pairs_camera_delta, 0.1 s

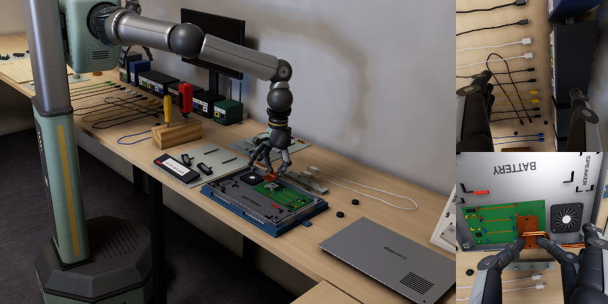R 148 56 1493, -3 92 40, -66 -31 68, 17, tips 0 -21 145, 23 87 141, 0 14 147, -23 90 140. L -444 -446 2280, -2 90 43, 87 -20 46, 126, tips 0 76 145, 23 -74 147, 0 -74 147, -23 -74 147. Base. Camera 1532, 2 -91 -42

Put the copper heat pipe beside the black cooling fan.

R: position x=+1 y=+9 z=+7 rotation rx=+0.4 ry=-0.4 rz=-0.4 grip=-15 thumb thumb_x=+0 thumb_y=+6 thumb_z=-2 index index_x=+0 index_y=+0 index_z=+0 middle middle_x=+0 middle_y=-8 middle_z=-3 ring ring_x=+0 ring_y=+3 ring_z=-3 | L: position x=+0 y=+0 z=+0 | base forward=+0 left=+0 turn_left=+0.0
